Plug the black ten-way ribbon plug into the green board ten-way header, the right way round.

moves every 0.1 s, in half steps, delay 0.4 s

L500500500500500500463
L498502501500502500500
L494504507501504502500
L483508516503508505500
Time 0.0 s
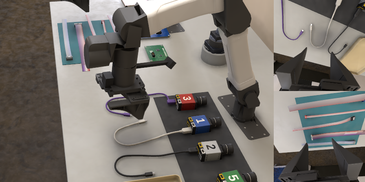C539 R455677593503600500533499406075 L505677454502600501533501406075

L470514531504514507500
L455520549505522512500
L442524562506528516500
L440524572505530518500
L442524577507530519500
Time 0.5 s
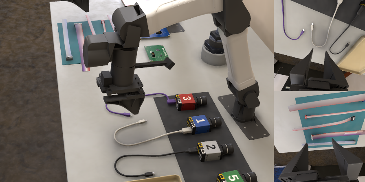C539 R455677593503600500533499406075 L501679456498600503528503404038

L448522581507532519500
L453522582507532519500
L456520587507532519500
L458522594510532517500
L462520597510532517500
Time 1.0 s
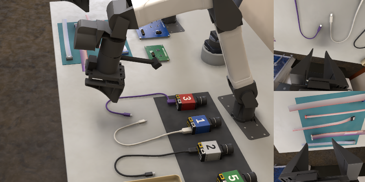C539 R455677593503600500533499406075 L487683473484598509502510401038

L465518598508532517500
L471514600508532517500
L475512601510532517500
L481510601510532515500
L483510601510534515500
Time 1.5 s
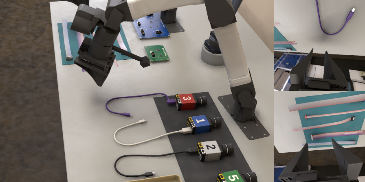C539 R455677593503600500533499406075 L477687496472594522474514405038

L490510601510534515500
L493508602511532518500
L500506600511530518500
L505510599510532515500
L509510592509530513500
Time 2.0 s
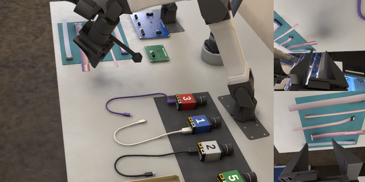C539 R455677593503600500533499406075 L473689520468587538446516417038

L511510584507526510500
L512504572507522510500
L512504558506518508500
L511506543505514506500
L508508529503510503500
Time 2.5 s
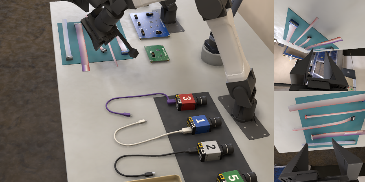C539 R455677593503600500533499406075 L473689543468578553426514434038

L507506519
L503506511
L502508507500502500500
hold
hold
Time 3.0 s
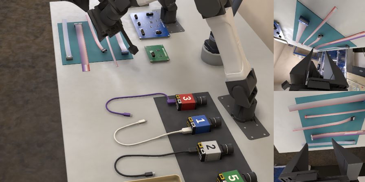C539 R455677593503600500533499406075 L475688552469574559419512443038

hold
L503508503501502498492
L503510505
L504518507498504499500
L501526502
L502534501497504497500
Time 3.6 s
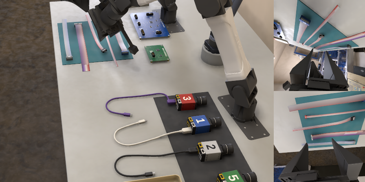C539 R455677593503600500533499406075 L475689553469574559419512443034

L503540503497504495500
L504542507497504495500
L501538504
L501534504499504498500
L501530504
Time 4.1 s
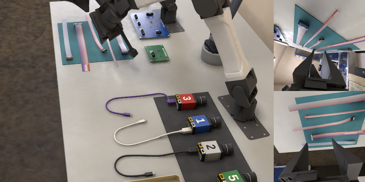C539 R455677593503600500533499406075 L476694554472576559417512445030

L500524506
L498518506
hold
hold
L503508503
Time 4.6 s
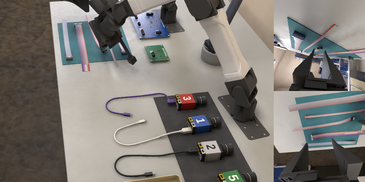C539 R455677593503600500533499406075 L476701554474577558417513446030

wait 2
L501506504500500500500
L498506506
L496512505
L494512507
L494508507
L494504505501498502470
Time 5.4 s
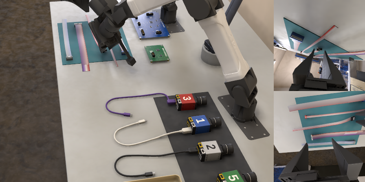C539 R455677593503600500533499406075 L475702555473577559417513446030

hold
hold
hold
hold
L499506502
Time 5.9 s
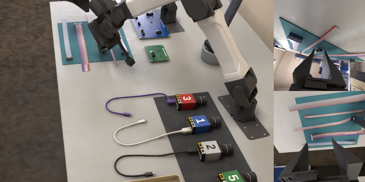C539 R455677593503600500533499406075 L474703555473576559417512445017

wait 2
L500504500501500496510
L499502498504500493507
L501502502508500488500
L502502501509498484500
L500502500509498482500
L500502500509498484500
L500502500507498490500
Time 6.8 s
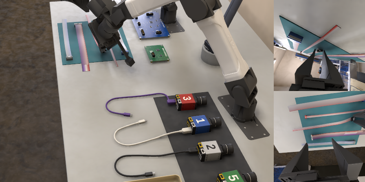C539 R455677593503600500533499406075 L474703555476576561418517446024

L500504500504500493500
hold
hold
hold
L500504500497494497500
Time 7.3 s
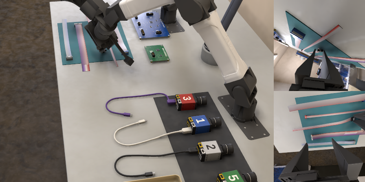C539 R455677593503600500533499406075 L474702556483574565421529446024

L498502499494490498500
L495502494492488498500
L495502494492488498500
hold
hold
hold
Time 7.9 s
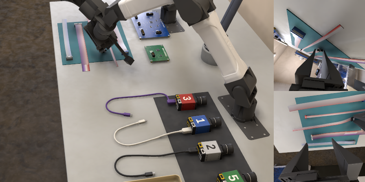C539 R455677593503600500533499406075 L474702556482575564423529443024

L499500498498498501476
hold
hold
hold
hold
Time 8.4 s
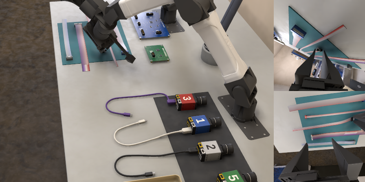C539 R455677593503600500533499406075 L474702556480576562426529440023

hold
L498492499
L496482501499500504500
L498464501499502504500
L500446500496504507500
L507446498488512511500
L515456498483522516500
L523470498479526517500
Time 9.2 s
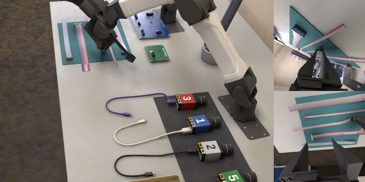C539 R455677593503600500533499406075 L474700556481577561425529440017

L526478497478526519500
L526482495477528516500
L528482491475528516500
L529482492475528516500
L528482491477528516500
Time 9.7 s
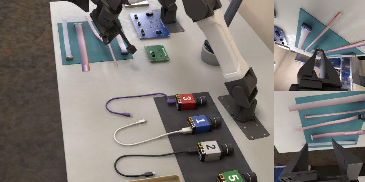C539 R455677593503600500533499406075 L478693555481583553414512451017

L527480493477528516500
L525482493477526516500
L525482493477526516500
L528484491475528514500
L525488493475530514500
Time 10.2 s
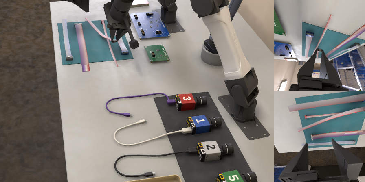C539 R455677593503600500533499406075 L485690553481590540404492473017

L525494493476530512500
L525496493476530510500
L525494493476530510500
L525494493476530512500
L525496493476530512500
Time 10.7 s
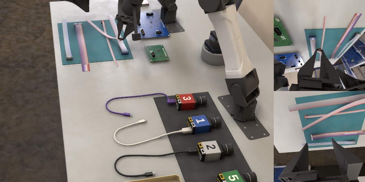C539 R455677593503600500533499406075 L490687552478594526403477500017

L524496495476530510500
L525496493474530509500
L523496494476530512500
L520496495476530512500
L520494495476530512500
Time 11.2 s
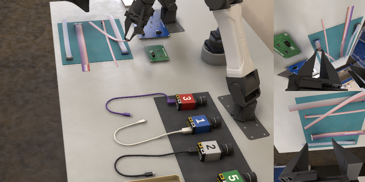C539 R455677593503600500533499406075 L495687551474596514409471529017

L522494496476530510500
L523496492476530510500
L523496494476530510500
L523498494476530510500
L522500496474530509500
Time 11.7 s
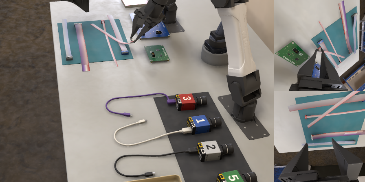C539 R455677593503600500533499406075 L500687551467594502423472557017

L522502496474530509500
L522504496474530509500
L523506494474528509500
L520506495475528507500
L520504495477528508500
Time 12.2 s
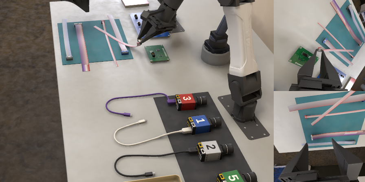C539 R455677593503600500533499406075 L505688550460591492443481580016

L518504497477528508500
L515504498479524507500
L513504499481522507500
L513502498484518506500
L511502497486514504500
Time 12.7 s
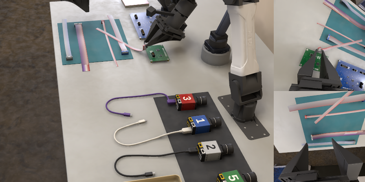C539 R455677593503600500533499406075 L510690549451586485465497594016

L507498498491510504500
L505498497495506503500
L502498499498504501500
hold
L500494500499502502500
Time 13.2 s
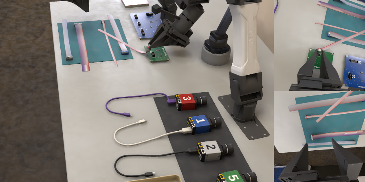C539 R455677593503600500533499406075 L513691549446582481478508597016

hold
hold
hold
L501498502
L501500502501502502500
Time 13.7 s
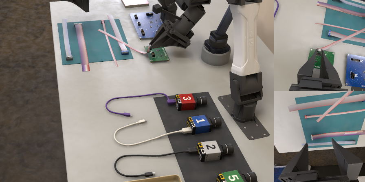C539 R455677593503600500533499406075 L513691548445581481480509598016

L503504503501504504500
L506508502500504506500
L510514503500504506500
L512518503500504506500
L512518501
L510518501499502502500
L506516500
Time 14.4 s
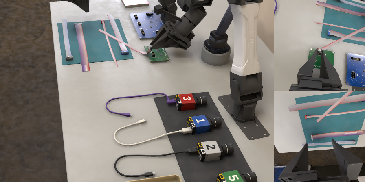C539 R455677593503600500533499406075 L514693549443580483482508598016

L504512499
L502508499
hold
L502508499
hold
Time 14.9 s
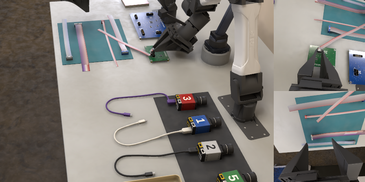C539 R455677593503600500533499406075 L516696550440579484484507598016

hold
L502506501
L501506502
hold
L501508504
L501512502
L500514500
L502514501
L504514499
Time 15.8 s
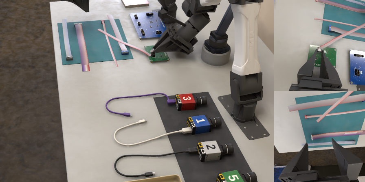C539 R455677593503600500533499406075 L516696550441579484484508598016

L503514497
hold
hold
L506518495497500497500
L506520493
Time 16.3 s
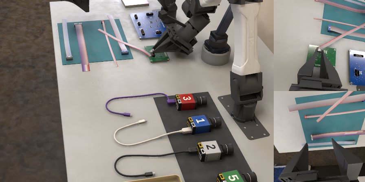C539 R455677593503600500533499406075 L516697550440578485483507598016

hold
L506522493495500494500
L508522494
hold
hold
L507522490
L509524490493500494500
L513524491492502493500
L512526489
L512526489495500490500
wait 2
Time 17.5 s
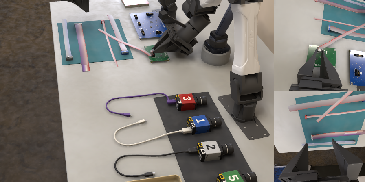C539 R455677593503600500533499406075 L516697550438577484484507598016

L513528485493500490500
L514530481491500489500
L516532480
L517532478489500487500
L517534476
L518534474
hold
L520534475487498486500
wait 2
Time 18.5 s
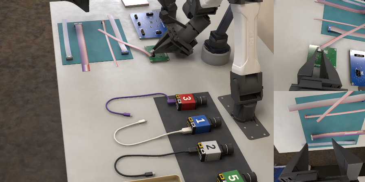C539 R455677593503600500533499406075 L516697549438577484483508598016

L516538473
L517544471484498483500
L524554467483498480500
L530564463481500478500
L535578458479500473500
L541590453476498466500
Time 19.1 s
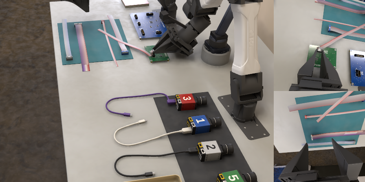C539 R455677593503600500533499406075 L516697549438577483483508598016

L544600448476498462500
L548606443474498459500
L550608442475498457500
hold
hold
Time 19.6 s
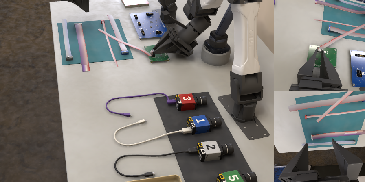C539 R455677593503600500533499406075 L516698549437575481483510598016

L553614438477496450500
L559624432475496443500
L566636421472494438500
L575648413471492433500
L581656407468492430500
L586660404467490428500
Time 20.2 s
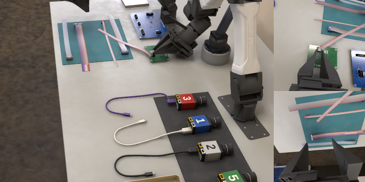C539 R455677593503600500533499406075 L516698549437575480484513598016

L587658402469490428500
hold
hold
L579644415473492436500
L569630426476492445500
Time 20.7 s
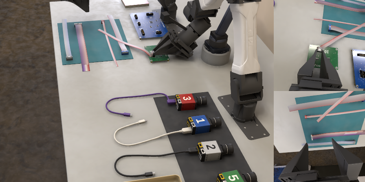C539 R455677593503600500533499406075 L516699548437574478484515598016

L558616438480494453500
L547600447482496461500
L531570465490496470500
L515536484497496480500
L501506496503496488500
